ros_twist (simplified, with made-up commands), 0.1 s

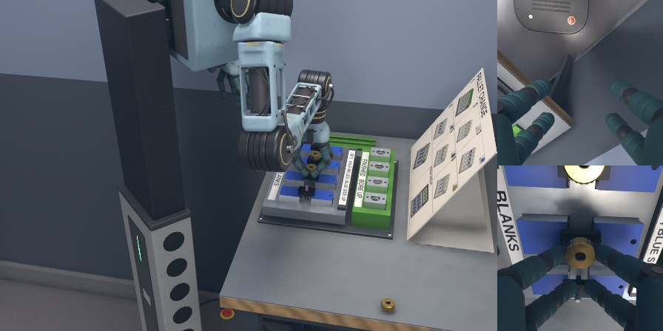R 242 -175 52, -9 -10 -99, 74 -67 0, 22, tips 18 -19 131, 19 20 131, -19 11 128, -19 -11 128. L 242 182 104, 0 0 -100, -8 100 0, 52, tips 19 34 131, 19 -34 131, -19 -34 131, -19 34 131. Base. Camera -548 -1219 922, 42 72 -55, 85 -52 -3

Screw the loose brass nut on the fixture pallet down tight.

right_twist: {linear: {x: -0.009, y: 0.037, z: 0.000}, angular: {x: -0.05, y: 0.01, z: -2.09}}
right_gripper: {position: 0.007}
right_thumb: {thumb_x: 0.000, thumb_y: 0.000, thumb_z: 0.000}
right_index: {index_x: 0.000, index_y: 0.000, index_z: 0.000}
right_middle: {middle_x: 0.000, middle_y: 0.000, middle_z: 0.000}
right_ring: {ring_x: 0.000, ring_y: 0.000, ring_z: 0.000}
left_twist: {linear: {x: 0.000, y: 0.000, z: 0.000}, angular: {x: 0.00, y: 0.00, z: 0.00}}
left_gripper: {position: 0.052}
left_thumb: {thumb_x: 0.000, thumb_y: 0.000, thumb_z: 0.000}
left_index: {index_x: 0.000, index_y: 0.000, index_z: 0.000}
left_middle: {middle_x: 0.000, middle_y: 0.000, middle_z: 0.000}
left_ring: {ring_x: 0.000, ring_y: 0.000, ring_z: 0.000}
cmd_vel: {linear: {x: 0.000, y: 0.000}, angular: {z: 0.00}}
